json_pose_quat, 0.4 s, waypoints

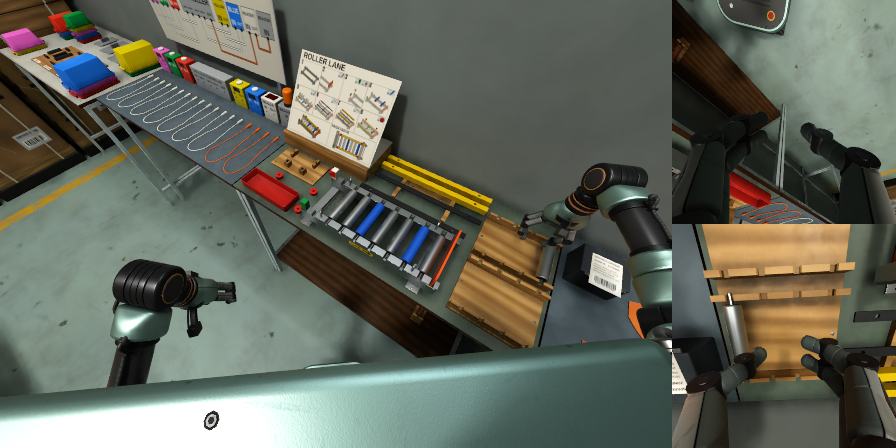R 437 -609 120, 1 1 -100, 64 77 1, 37, tips 0 -28 145, 12 27 146, -12 27 146. L 330 269 130, 21 0 -98, -15 99 -3, 36, tips 0 27 145, 12 -26 146, -12 -26 147. Base. Camera 123 -7 731, 56 -4 -83, -8 -100 0
{"right": {"position": [0.437, -0.609, 0.120], "rotation": [0.003, 0.342, 0.940, 0.004], "gripper": 0.037, "thumb": [0.000, -0.028, 0.145], "index": [0.012, 0.027, 0.146], "middle": [-0.012, 0.027, 0.146]}, "left": {"position": [0.330, 0.269, 0.130], "rotation": [0.103, -0.078, 0.992, -0.007], "gripper": 0.036, "thumb": [0.000, 0.027, 0.145], "index": [0.012, -0.026, 0.146], "middle": [-0.012, -0.026, 0.147]}, "base": [0.000, 0.000, 0.000]}

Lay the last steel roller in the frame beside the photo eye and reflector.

{"right": {"position": [0.407, -0.687, 0.093], "rotation": [0.004, 0.342, 0.940, 0.002], "index": [0.012, 0.026, 0.146], "middle": [-0.012, 0.026, 0.146]}}
